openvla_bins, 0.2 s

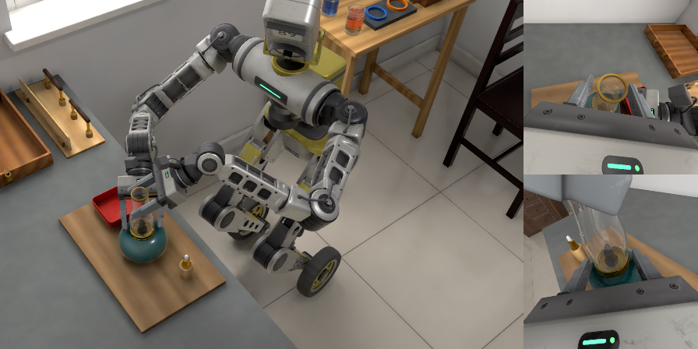R -290 122 1647, 10 94 -32, -99 5 -17, 73. L -291 63 1565, -85 47 25, -23 -74 64, 61. Base. Camera 2197, 9 -67 -74

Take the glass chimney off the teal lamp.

128 128 128 128 128 128 166 128 127 128 128 128 128 49 128 128 128
